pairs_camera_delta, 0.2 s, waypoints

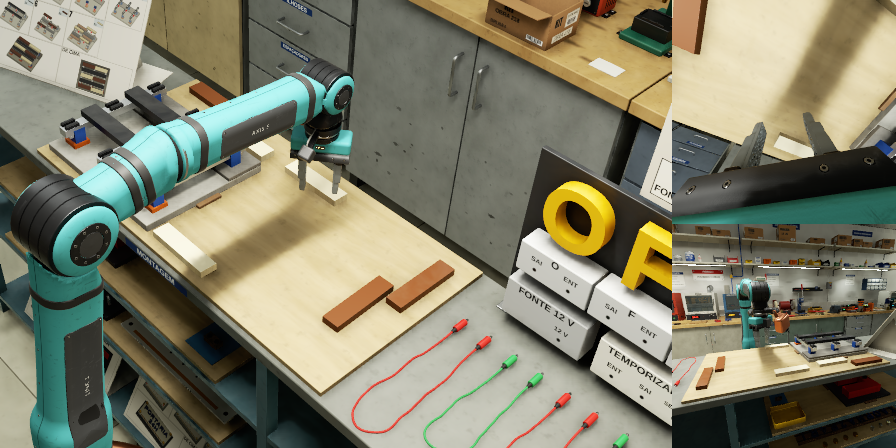R -33 -77 1791, -6 75 66, -99 -12 4, 52. Camera 2119, 5 -75 -66

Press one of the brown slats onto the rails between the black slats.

position x=+58 y=+32 z=-31 rotation rx=-0.8 ry=+6.6 rz=+5.3
